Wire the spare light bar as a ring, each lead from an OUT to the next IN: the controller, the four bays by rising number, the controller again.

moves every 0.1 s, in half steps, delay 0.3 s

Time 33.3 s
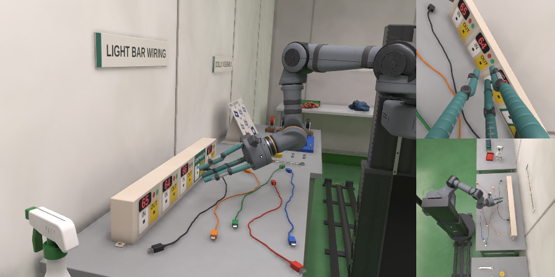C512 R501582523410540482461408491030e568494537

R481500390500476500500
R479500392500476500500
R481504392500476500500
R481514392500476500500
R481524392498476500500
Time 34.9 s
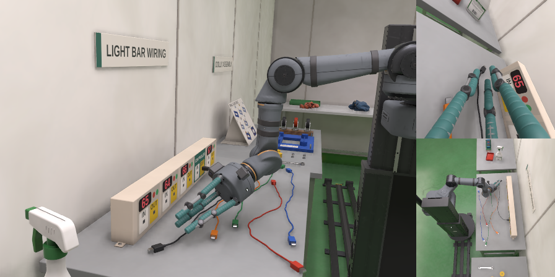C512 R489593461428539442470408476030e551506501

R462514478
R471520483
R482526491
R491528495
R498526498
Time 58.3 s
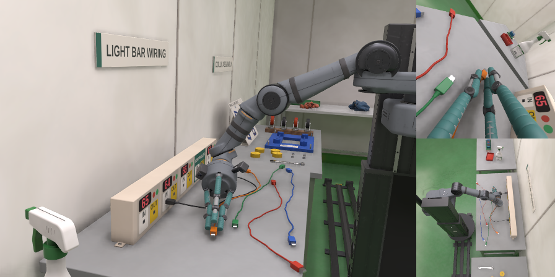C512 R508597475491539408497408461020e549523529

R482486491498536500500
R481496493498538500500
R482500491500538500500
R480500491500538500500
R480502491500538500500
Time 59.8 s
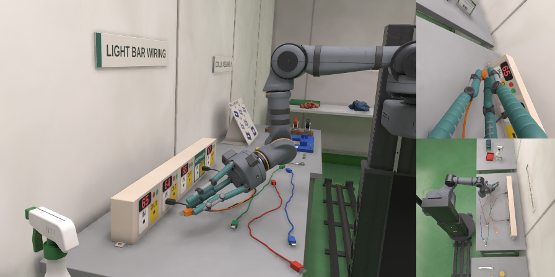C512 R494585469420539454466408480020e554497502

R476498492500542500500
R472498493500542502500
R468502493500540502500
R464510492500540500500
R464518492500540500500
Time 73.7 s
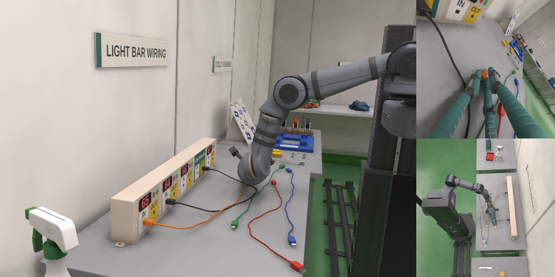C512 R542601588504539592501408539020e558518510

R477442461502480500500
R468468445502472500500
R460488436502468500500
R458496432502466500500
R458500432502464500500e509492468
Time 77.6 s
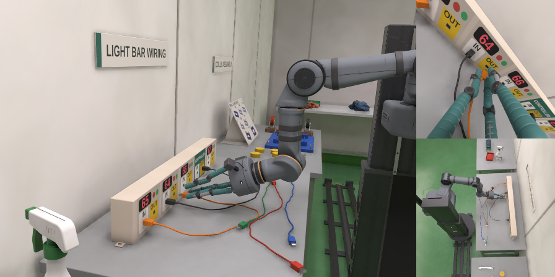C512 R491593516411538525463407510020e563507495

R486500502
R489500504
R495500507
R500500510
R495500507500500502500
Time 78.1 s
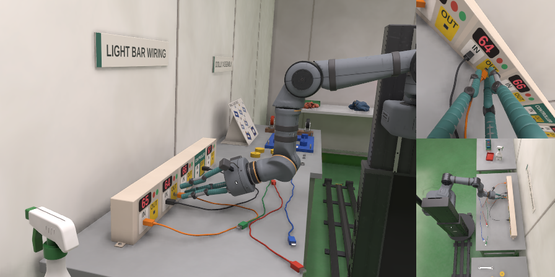C512 R487594517411538524463407509020e562508496

R489500504
R483500505
R481500505
R479500506
R477500508
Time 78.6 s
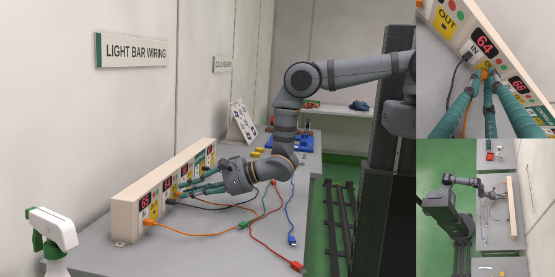C512 R486594518410537523464407508020e561508497

R479500508
R477500508
hold
hold
R487498504
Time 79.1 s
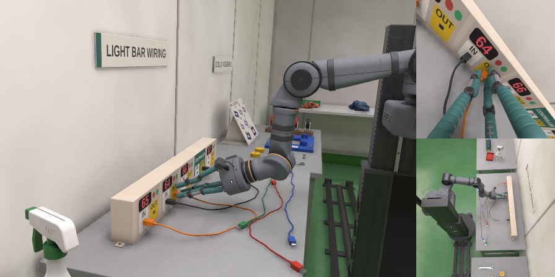C512 R484594518411538523463408509020e560508496

R494498503
R500498500
R504498499
hold
hold
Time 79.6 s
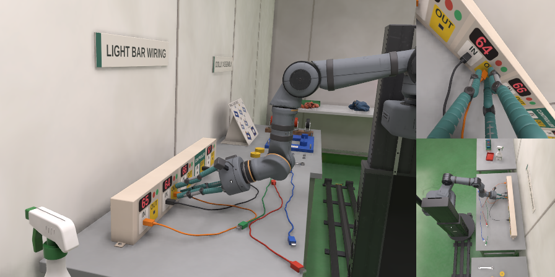C512 R484594518411538523463408509020e561508496

hold
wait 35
R504498499500500500510
hold
hold
hold
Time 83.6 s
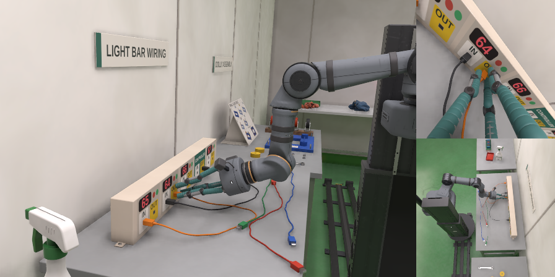C512 R484594518410537524464407508020e561508496

R500500500
R504488499
R510472498
R519456495500498500500
R529448491500496500500
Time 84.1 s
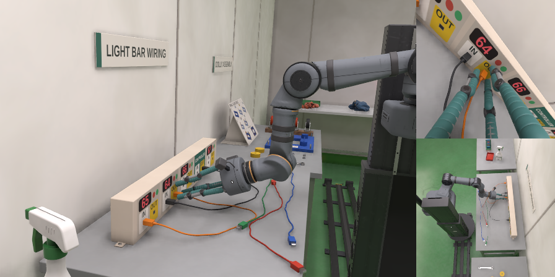C512 R485594518410537524464407508030e561508496

R537462491500488500500
R541482489500480500500
R539494491500470500500
R535500490500462500500e512496591
R533502490498460500500
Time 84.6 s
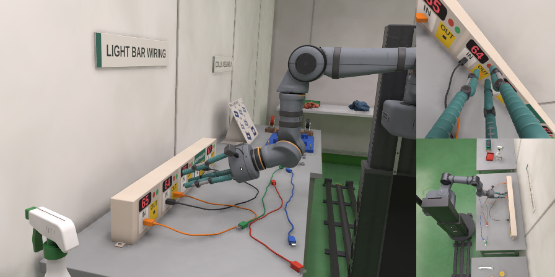C512 R491583516409537520463407507030e564497498

R533502490498460500500
R535502490500458498500
R534500488500458498500
R533500490500458500500
R531502491500458500500
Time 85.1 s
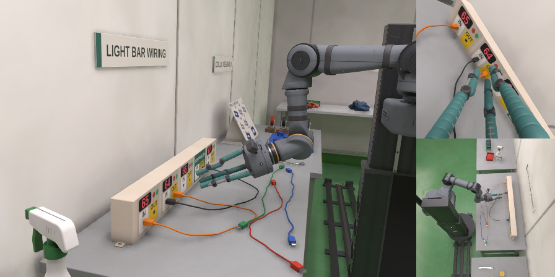C512 R500583513408537491463407495030e568496520

R533502490500458498500
R533502490500460498500
R533502492500460498500
R533502490500460498500
R533500490500460498500
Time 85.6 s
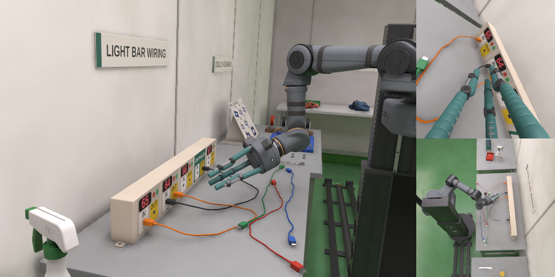C512 R509582510418538458467408482030e572496538

R533500490500460500500
R533502490500460500500
R531506491500460500500
R531514491502460498500
R532524488502462498500
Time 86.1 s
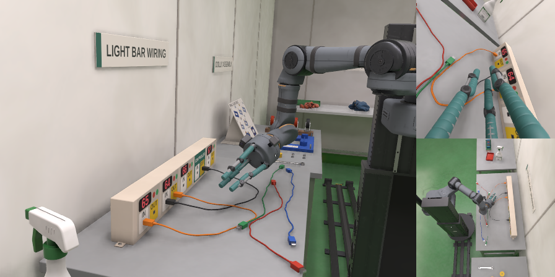C512 R518583508438539431475408471030e570496548

R527534489500466500500
R523538492500472500500
R513532496500484500500
R506520497500494500500
R502510498
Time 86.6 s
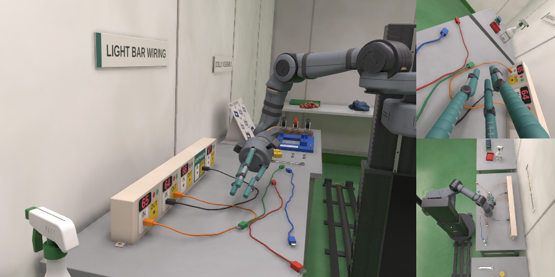C512 R526588505467539414486408463030e564504552

R500504500502500500500
hold
hold
R500500490500508500500
R502500477500518500500
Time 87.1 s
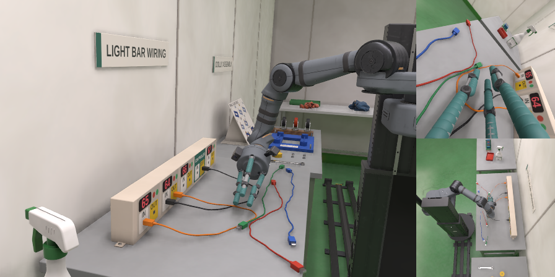C512 R528593504474539412489408462030e563510552

R505500469500522500500e521486478
R502500467500524500500
R502502467500524500500
R503504469500524500500
R505508469498524500500
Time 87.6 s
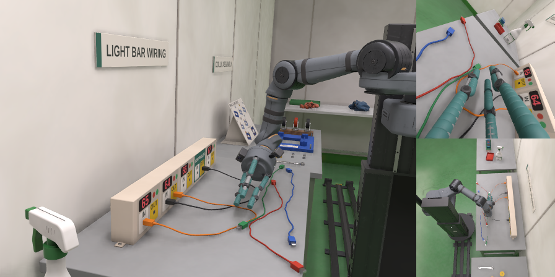C512 R529593500465539415485408463030e565507550

R505510469498522500500
R502518475500516500500
R497524484500510500500
R497526492
R500522498
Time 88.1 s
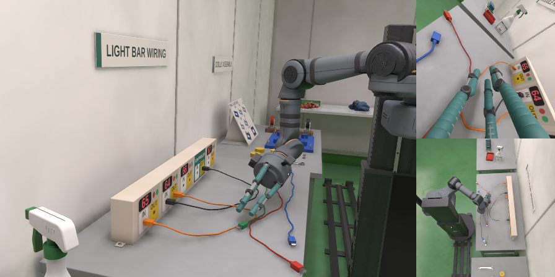C512 R529594492446539425478408468030e571507544

R502516500
R500510500502500500480
R500508500
hold
hold
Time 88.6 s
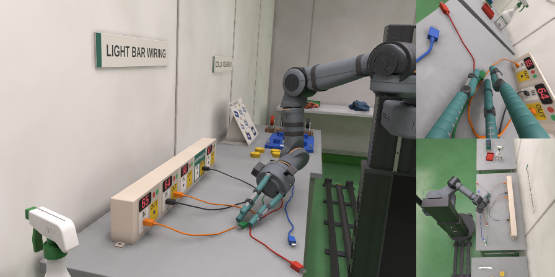C512 R529600490443539428476408470030e571513543

hold
hold
hold
hold
hold
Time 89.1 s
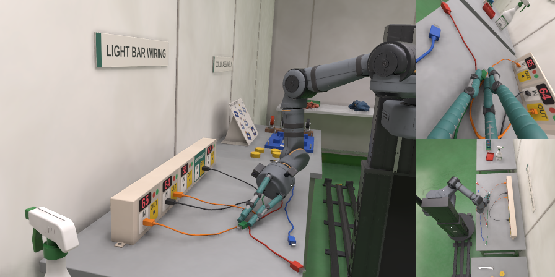C512 R530601489443539428476408469020e571513542

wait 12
R498484500
R496464501500502500500
R494438499500504500500
R487426496498510500500
R474442492498520500500
R462468490498528502500e504474455
R457486489498532502500
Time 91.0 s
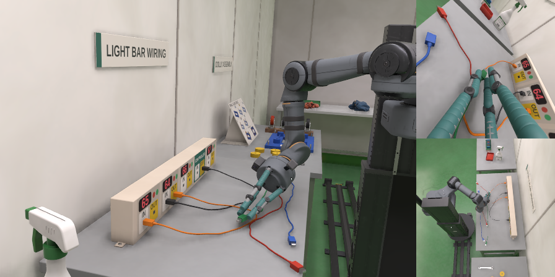C512 R529594489442540429475408469020e571505542

R456496490500536500500
R456502490500538500500
R456502490500536502500
R456502490500536502500
R456502490500538500500
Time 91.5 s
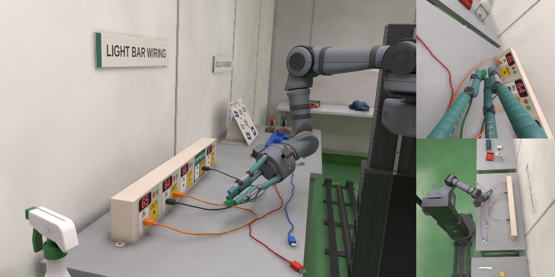C512 R519585487426539446468408477020e570497531

R456502490500538500500
R456500490502536502500
R454500490502536502500
R454500490500538500500
R451502488500538500500
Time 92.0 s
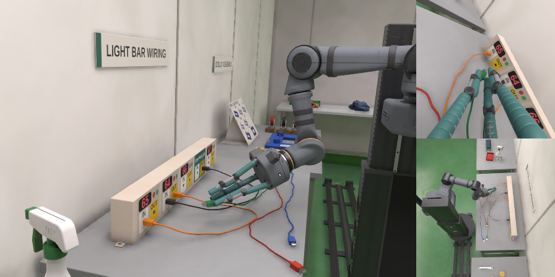C512 R507585485412540473462408488020e566497508

R445504489500538500500
R442512492500538500500
R442520492500536500500
R448526491500532500500
R456528493500526500500
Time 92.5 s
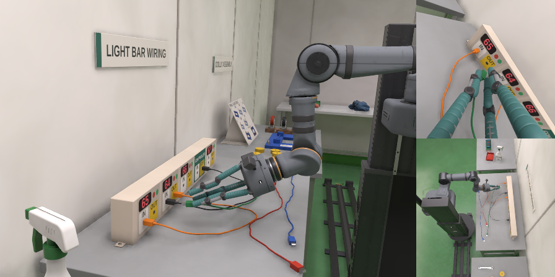C512 R494585482408539503461408500020e565498479

R471524495500516500500
R486516498500508500500
R494508499
hold
hold
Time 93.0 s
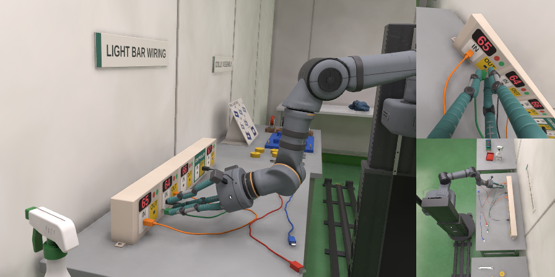C512 R482592481412539526462408510020e564506462

hold
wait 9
R496500501
R490502502
R487502504
R485502505498500498500
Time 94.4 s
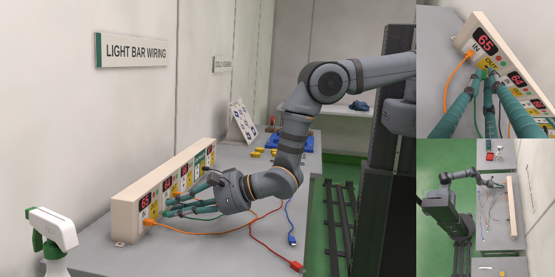C512 R481593481412539527462408510020e563507462

R484500503
R488500502
R495500507
R499500508
R495500507
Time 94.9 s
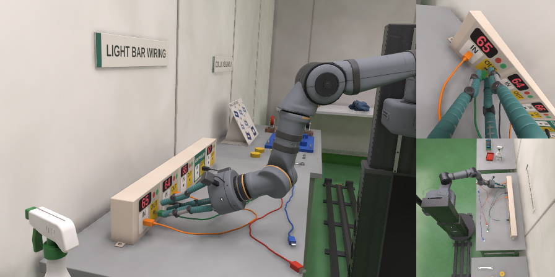C512 R477593482412540527462408511020e562508463

R489500504
R483500505
R481500507
R481502507
R481502509
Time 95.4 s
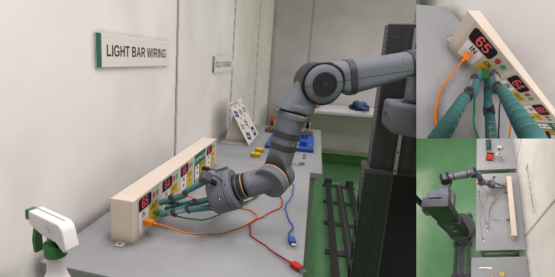C512 R476593482412540527462408511020e561508464

R477502510
R477502510
hold
hold
R489500506
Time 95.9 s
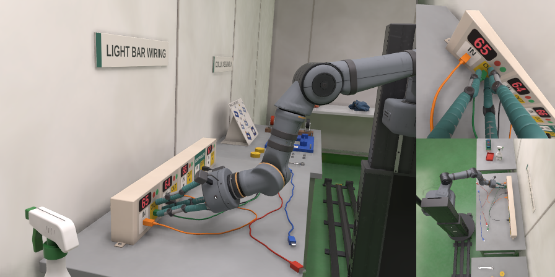C512 R474593483413541527461409511020e560509464

R498500502
R504500501
R506500499
R508498501
hold
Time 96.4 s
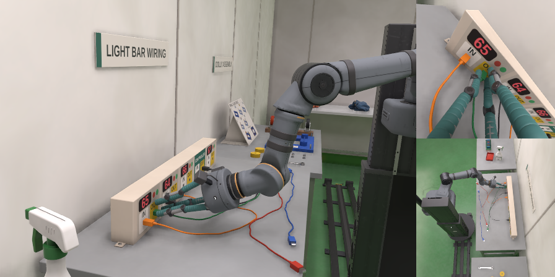C512 R474593483412540527461408511020e560508464

hold
hold
hold
R506498499
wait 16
R506498499500502500510
hold
hold
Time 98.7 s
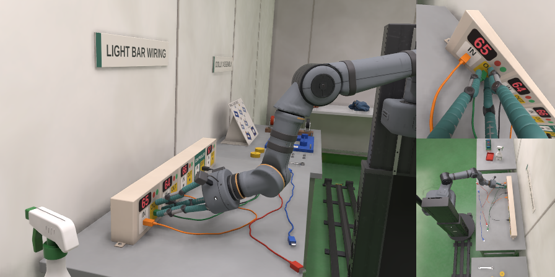C512 R474593483412540527462408511020e561509464

R502500500
R502496500
R506484499
R514468498
R524454498
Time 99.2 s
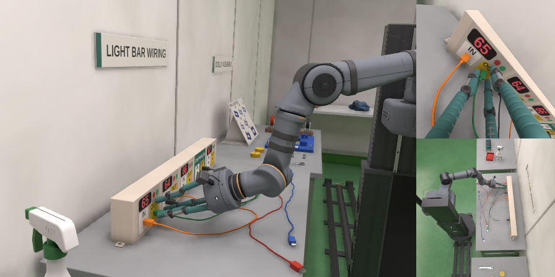C512 R475593483413540527462408512030e561509464

R536454506500506500500
R547470526502514500500
R555488549502522500500
R559498573500530500500
R560500585500534502500
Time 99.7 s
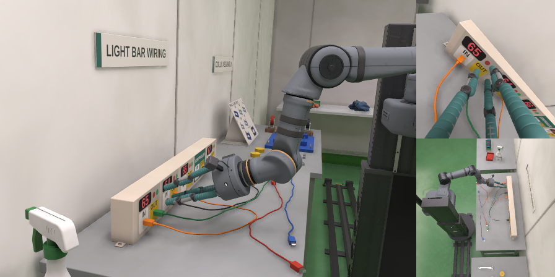C512 R480584483413540528462408512030e564499463

R558500589500536502500
R558500589500534500500
R558502589502534500500
R557502592502536500500
R556502590500536500500
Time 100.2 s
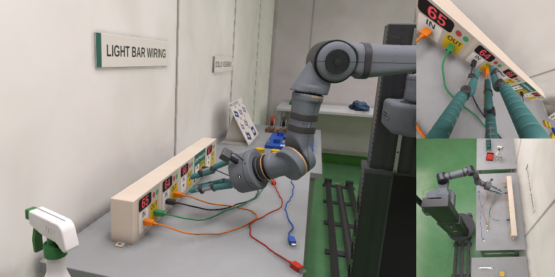C512 R497582504424540552467408523030e567496464

R556500590500536500500
R558500589500534500500
R558500589500534500500
R556500588502534500500
R556500590502534500500
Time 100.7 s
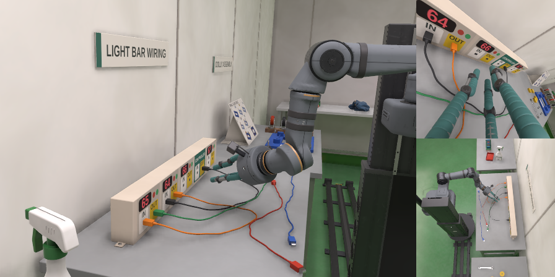C512 R513583528444540573476408532030e568496471

R556500590500534500500
R558500587500534500500
R558500587500534500500
R556500588500534500500
R556500588500534500500
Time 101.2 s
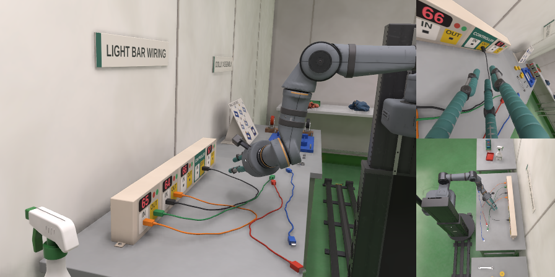C512 R528583552469540587487408537030e566496482

R556500588500534500500
R556500588500532500500e476504569
R556500588500532500500
R556500590500534500500
R558500589500534500500
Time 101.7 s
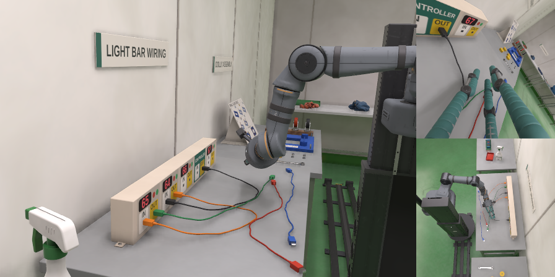C512 R544583576498540592499408540030e564498497

R558502587500532500500
R556506588500532500500
R554518588500532500500
R553528584500530500500
R547536571500526500500
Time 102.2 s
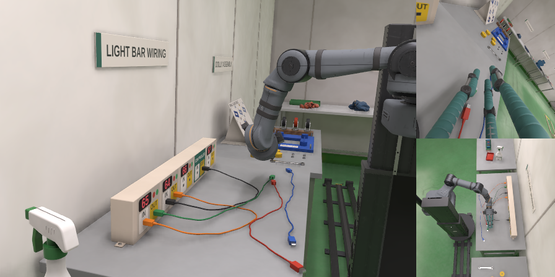C512 R560583600527540588511408538030e561500518

R534534555500520502500
R518526531500510502500
R506516511
hold
hold
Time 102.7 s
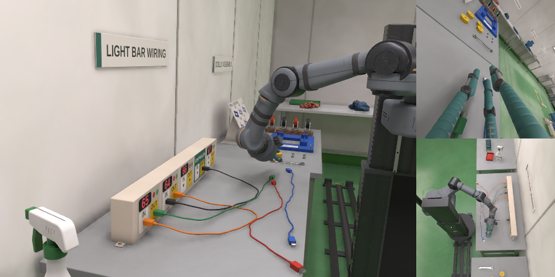C512 R572591618548540578520408534030e561512536

R500500500500500500500
hold
hold
R494488487
R489476471500498500500
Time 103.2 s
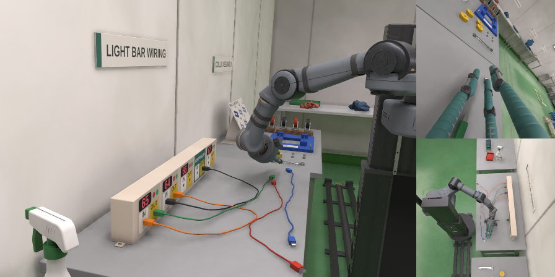C512 R572592619547540578521408534030e562514538

R478464445502496500500
R471458426502496500500
R464470411500496498500
R466488409500496498500
R463510407502496498500
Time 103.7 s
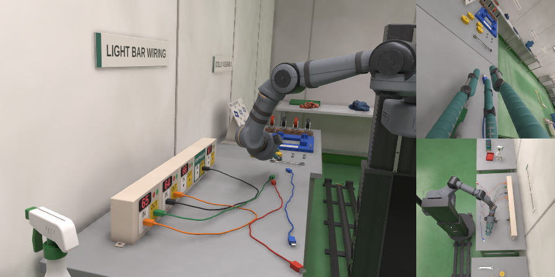C512 R569587611545540580520408534030e560509533

R466522409502496498500
R470532420500496500500
R475534437500496500500
R485528462
R493520485
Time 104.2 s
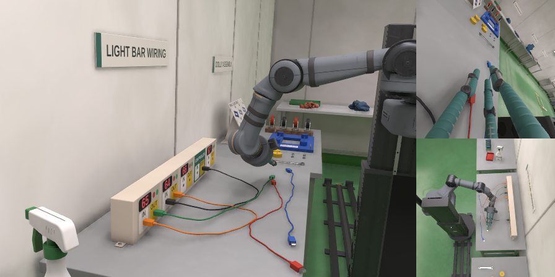C512 R559587586542539582517408535030e555507514

R500510498
R500502500
hold
hold
R509502517
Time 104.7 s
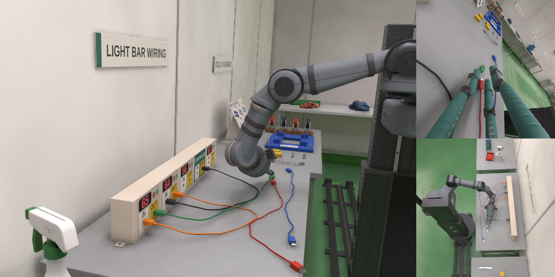C512 R557592580541539583517408535030e554513507

R519504537
R527508548
R527512548
R523520537
R514526522
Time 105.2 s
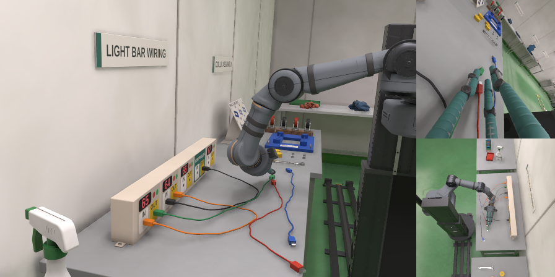C512 R558593583541539583517408535030e554513510

R504526510
R500524502
R500518500
R500512500498500502480
R498506500
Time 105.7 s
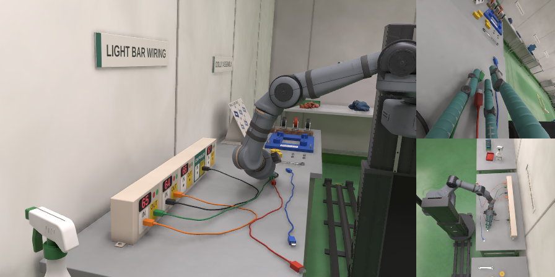C512 R563598591541539582517408535030e557518516

R500504500
hold
hold
hold
R500502500
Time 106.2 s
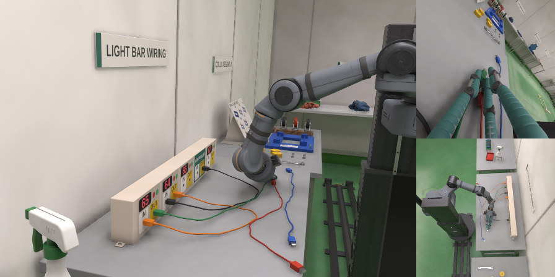C512 R563601591541539582518408535020e557520517

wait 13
R500484500
R500462498500498500500
R493436493500494500500
R487426486500490498500
R473442474502480498500
R464468466502470498500
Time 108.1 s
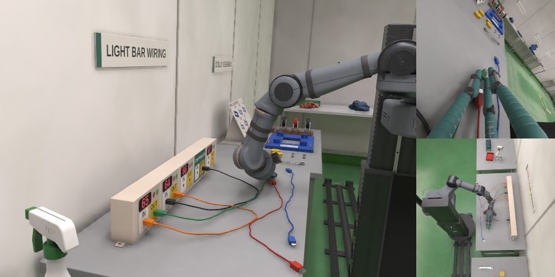C512 R563597591540540583518408536020e557516516

R456486459502464500500
R454496455500462500500
R454500455500462500500
R454500455500462500500
R454500455500462500500
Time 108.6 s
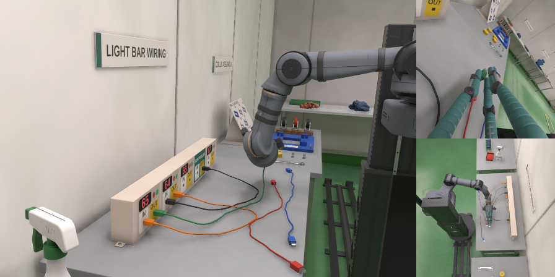C512 R555585584521540589509408539020e559501507

R454500457500462500500
R452500458500460500500
R454500457500462500500
R454502455500462500500
R454500457500462500500
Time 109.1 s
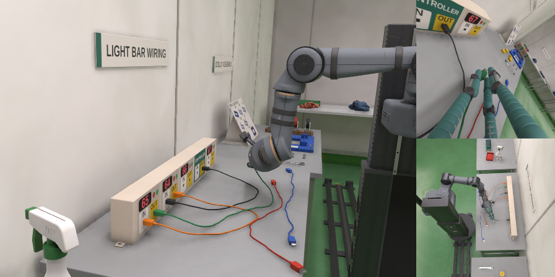C512 R542585572488540591494408539020e564499499

R454500457500460500500
R452500458500460500500
R454500457498462500500
R454500457498462500500
R452500458500460500500
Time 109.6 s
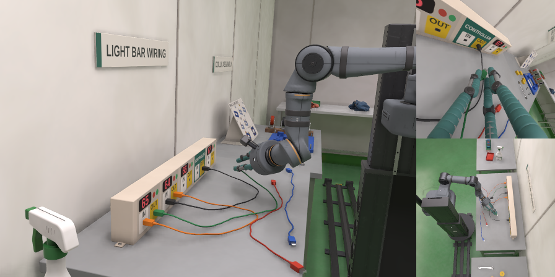C512 R530585560456539581481408534020e569497497

R452500458500460500500
R448502460500460500500
R444504461500460500500
R440512462500460500500e481510544
R439518462500462500500
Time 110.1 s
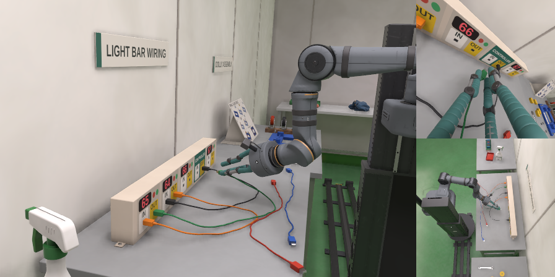C512 R517585548431540560470408526020e571497502

R444528469498466500500
R455528475500472500500
R471524487500482500500
R485516495500492498500
hold
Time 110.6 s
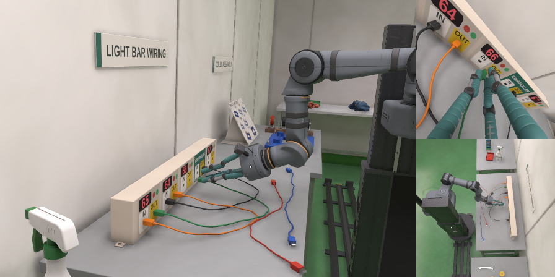C512 R501589538414540533463408514020e568501511

R498500500500498500500
hold
hold
hold
hold
